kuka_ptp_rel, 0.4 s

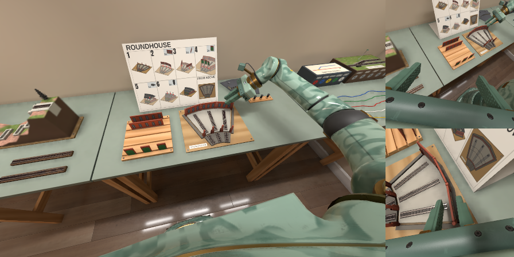R joints 58 51 -44 74 -107 90 -89, 576 -306 70, 21 62 -75, 95 -32 1, 26. L joints 69 123 -44 132 -53 62 -54, 337 347 324, 54 -54 -64, -71 -70 -1, 110. Torso joints 327. Base. Camera 143 -19 475, 59 -16 -79, -25 -97 0

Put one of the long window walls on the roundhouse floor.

R: PTP_REL {A1 4.92, A2 -2.07, A3 -1.96, A4 5.79, A5 -2.73, A6 2.59, A7 7.14}
L: PTP_REL {A1 -0.10, A2 -0.11, A3 0.01, A4 -0.10, A5 -0.05, A6 -0.01, A7 0.00}
